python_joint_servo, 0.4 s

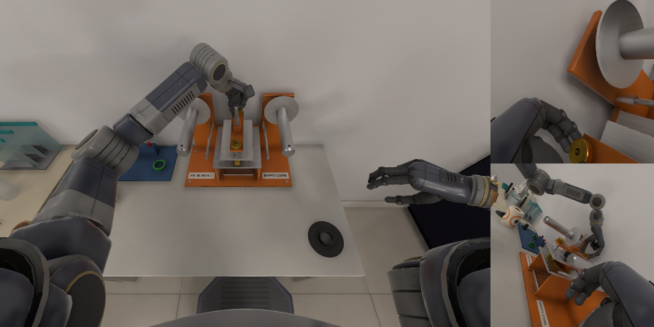R joints 97 38 -42 103 107 -113 -57, 314 -337 263, 24 41 -88, 44 77 47, 49, tips 15 15 125, 24 79 126, 6 79 125, -10 40 66, -21 39 59. L joints 15 76 -64 68 52 -73 9, 645 32 251, 8 12 -99, -83 56 0, 21, tips 18 -30 124, 23 -68 126, 6 -63 124, -9 -40 61, -21 -40 54. Torso joints 580. Base. Head 0 54. Camera 107 0 671, 58 0 -81, 0 -100 0
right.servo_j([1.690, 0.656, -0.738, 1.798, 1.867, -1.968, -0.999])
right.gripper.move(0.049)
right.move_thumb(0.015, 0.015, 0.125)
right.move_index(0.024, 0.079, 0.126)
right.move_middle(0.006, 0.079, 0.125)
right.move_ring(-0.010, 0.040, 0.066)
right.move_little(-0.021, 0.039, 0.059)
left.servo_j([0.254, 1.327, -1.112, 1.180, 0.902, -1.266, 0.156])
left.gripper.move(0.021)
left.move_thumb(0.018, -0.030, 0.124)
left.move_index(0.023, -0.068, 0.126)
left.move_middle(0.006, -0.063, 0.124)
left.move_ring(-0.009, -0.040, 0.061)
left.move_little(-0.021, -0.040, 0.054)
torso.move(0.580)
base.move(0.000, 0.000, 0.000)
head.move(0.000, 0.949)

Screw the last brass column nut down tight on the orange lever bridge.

right.servo_j([1.692, 0.656, -0.737, 1.798, 1.869, -1.970, -1.000])
right.move_thumb(0.015, 0.014, 0.125)
right.move_index(0.024, 0.078, 0.126)
right.move_middle(0.006, 0.079, 0.126)
left.servo_j([0.272, 1.317, -1.068, 1.137, 1.058, -1.230, -0.161])
left.gripper.move(0.005)
left.move_thumb(0.018, -0.068, 0.106)
left.move_index(0.021, -0.042, 0.116)
left.move_middle(0.006, -0.048, 0.117)
left.move_ring(-0.010, -0.041, 0.057)
left.move_little(-0.021, -0.040, 0.052)
base.move(0.000, 0.000, -0.001)
